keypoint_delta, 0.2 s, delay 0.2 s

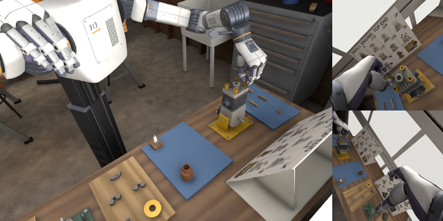R -240 173 363, 0 100 0, 91 0 -41, 96, tips 15 -12 123, 21 106 124, 4 106 125, -13 107 122, -28 104 102. L 233 450 624, 0 100 1, -51 -1 86, 1, tips 15 -35 124, 17 -58 126, 6 -44 69, -10 -41 61, -21 -40 55. Base. Camera 668, -7 67 74, 99 10 0

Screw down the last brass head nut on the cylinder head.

R500500500 L500501500517500497484500502t502488496i502516494m500500495r500499496l500499497 B500500500
